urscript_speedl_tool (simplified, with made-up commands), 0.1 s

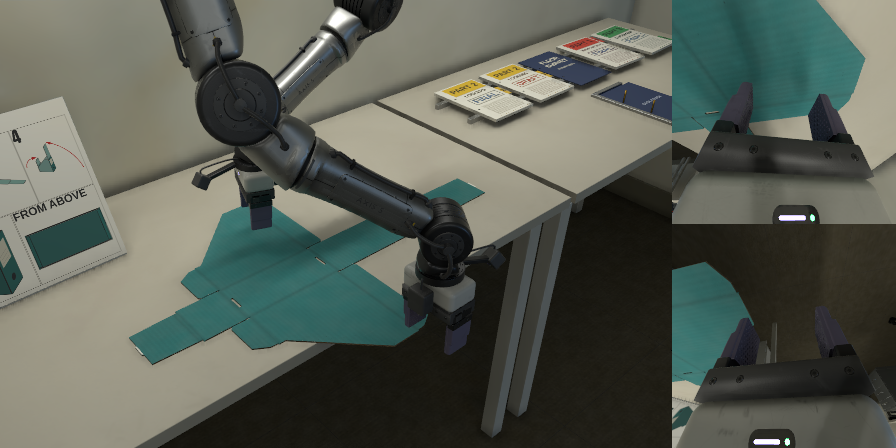R 151 721 795, 2 100 -2, 65 -3 -76, 70. L -148 723 1122, -1 100 2, -33 -2 94, 70. Base. Camera 781, 0 56 83, 100 0 0

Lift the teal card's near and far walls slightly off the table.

right: speedl(in_tool([0.000, 0.000, 0.000, 0.00, 0.00, 0.00]), a=5)
right: rq_move(65)
left: speedl(in_tool([0.046, 0.215, 0.001, -0.02, -0.03, -0.47]), a=5)
left: rq_move(67)
set_base([0.000, 0.000, 0.00])
